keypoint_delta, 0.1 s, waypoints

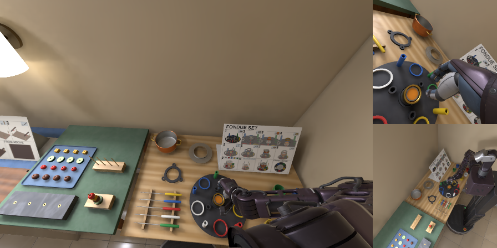R 165 668 199, 1 100 0, -22 0 98, 26, tips 12 20 105, 19 59 105, 5 59 105, -8 34 55, -18 33 50. Base. Head -17 47. Camera 824, 0 73 68, 100 0 0

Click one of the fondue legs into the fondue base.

R499505525517499499515499508t500498500i500501500m500501500r500500500l500500500 B500499500 E502501
